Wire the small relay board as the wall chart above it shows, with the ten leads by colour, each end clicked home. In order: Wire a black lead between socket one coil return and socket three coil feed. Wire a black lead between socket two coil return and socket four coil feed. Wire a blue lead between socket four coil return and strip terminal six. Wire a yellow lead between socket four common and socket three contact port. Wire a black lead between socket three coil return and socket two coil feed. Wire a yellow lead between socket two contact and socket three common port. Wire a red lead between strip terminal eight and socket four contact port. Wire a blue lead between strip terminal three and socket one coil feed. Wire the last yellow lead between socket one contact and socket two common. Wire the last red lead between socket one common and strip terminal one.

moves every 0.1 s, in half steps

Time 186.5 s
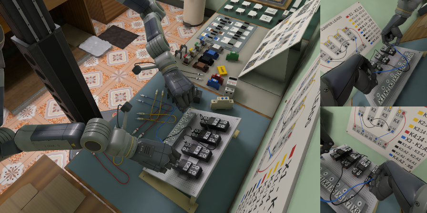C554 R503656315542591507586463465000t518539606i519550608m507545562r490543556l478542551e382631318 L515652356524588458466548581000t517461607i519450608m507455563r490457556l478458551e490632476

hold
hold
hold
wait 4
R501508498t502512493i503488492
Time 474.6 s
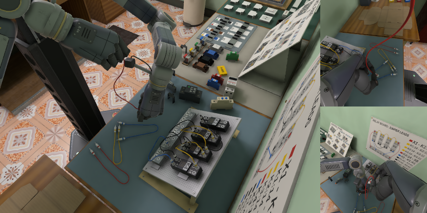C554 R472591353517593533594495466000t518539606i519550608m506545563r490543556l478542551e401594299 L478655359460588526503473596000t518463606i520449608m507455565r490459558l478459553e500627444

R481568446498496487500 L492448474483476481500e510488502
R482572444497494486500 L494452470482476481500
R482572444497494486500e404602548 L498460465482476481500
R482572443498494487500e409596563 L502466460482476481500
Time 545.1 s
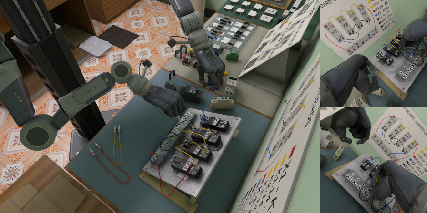C554 R511656354535590473584458467000t518538606i519550608m507545563r490543556l478542551e406638333 L540650379505593464455534582009t518470607i518436608m506456574r490460566l479461560e508593492

R505516498 L516512527499510508500e500484506
R503514497 L511512523499510508500e483540513
R501512496 L508512520497510508500e472570513
R501512496 L507514522497510508500e472568507
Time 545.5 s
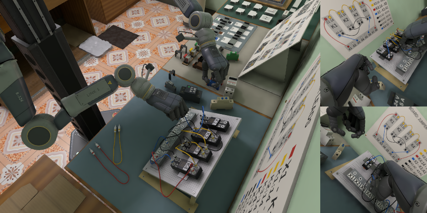C554 R513660354535590473584458467000t518538606i519550608m507545563r490543556l478542551e406638333 L544653384497593463458532585009t518470607i518436608m506456574r490460566l479461560e505597495

R499508496 L510514525497512508500e478554501
R498504499 L510514525497512508500e484542496
L507508515e491526495
L500502506
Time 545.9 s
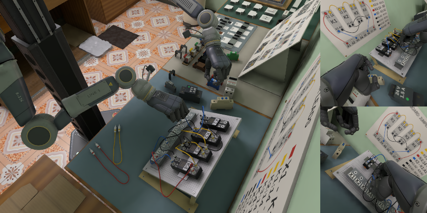C554 R513661353535590473584458467000t518538606i519550608m507545563r490543556l478542551e406638333 L546656389490592462463532587009t518470607i518436608m506456574r490460566l479461560e501606495

hold
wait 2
R498498499
hold
L497498497
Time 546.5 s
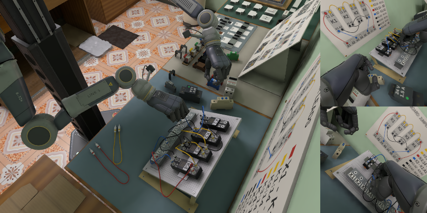C554 R513661353535590473584457467000t518538606i519550608m507545563r490543556l478542551e406638333 L546656389490592462463532587009t518470607i518436608m506456574r490460566l479461560e500606495

hold
hold
hold
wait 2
R497506497
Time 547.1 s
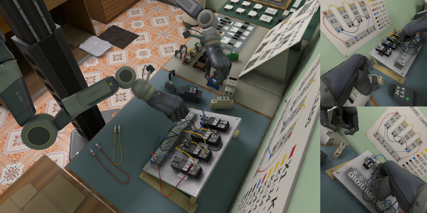C554 R513661353535590473584457467000t518538606i519550608m507545563r490543556l478542551e406638333 L546656389490592462463532587009t518470607i518436608m506456574r490460566l479461560e501606495

R498510495
hold
R498502499
hold
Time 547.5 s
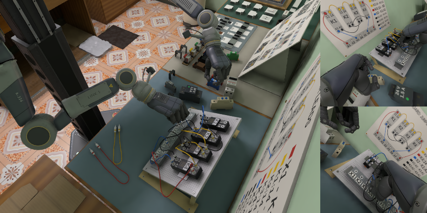C554 R513663353535590473584458467000t518538606i519550608m507545563r490543556l478542551e405638334 L546656389490592462463532587009t518470607i518436608m506456574r490460566l479461560e501606495

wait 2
R498500499
R499502497
R499504497
R499506497
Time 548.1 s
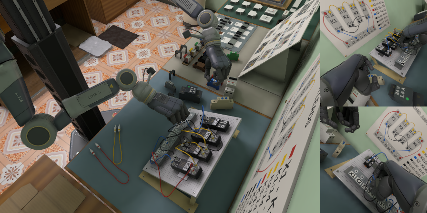C554 R513663352535590473584457467000t518538606i519550608m507545563r490543556l478542551e405639334 L546656389490592462463532587009t518470607i518436608m506456574r490460566l479461560e501606495

R499508497
hold
hold
R500506494t501512494i502489493
